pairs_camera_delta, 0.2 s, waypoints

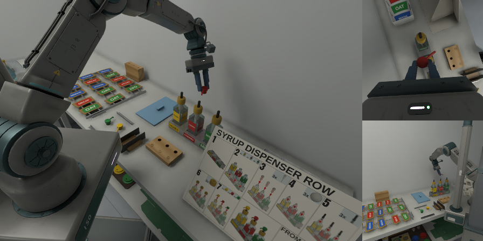R 94 -139 758, 19 93 32, -82 33 -46, 28. Base. Camera 648, 6 -76 -64

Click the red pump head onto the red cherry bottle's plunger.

position x=-10 y=+8 z=-5 rotation rx=-1.2 ry=+11.4 rz=+9.7 grip=-27 | base forward=+0 left=+0 turn_left=+0.0
